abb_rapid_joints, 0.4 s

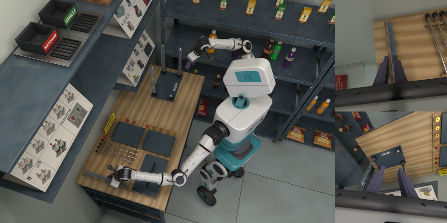R joints 131 5 -86 66 -73 103 -117, 483 5 435, 34 1 -94, -2 100 0, 40. L joints -13 64 46 64 -118 70 -16, 364 815 79, 50 28 -82, 49 -87 0, 14. Torso joints 390. Base. Camera -321 922 1727, 41 -37 -83, -67 -74 -1
T_ROB_R: MoveAbsJ [130.5,5.2,-85.6,66.3,-73.1,103.3,-117.2], vmax, fine, tool0;
T_ROB_R: g_MoveTo 39.9;
T_ROB_L: MoveAbsJ [-12.8,64.0,46.0,63.7,-118.3,70.1,-15.8], vmax, fine, tool0;
T_ROB_L: g_MoveTo 13.9;
Set_torso [390.2];
Set_base [0.0,0.0,0.0];

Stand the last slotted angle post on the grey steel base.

T_ROB_R: MoveAbsJ [130.5,5.3,-85.6,66.4,-73.1,103.3,-117.1], vmax, fine, tool0;
T_ROB_L: MoveAbsJ [-5.4,65.5,35.0,55.6,-116.0,64.2,-18.4], vmax, fine, tool0;
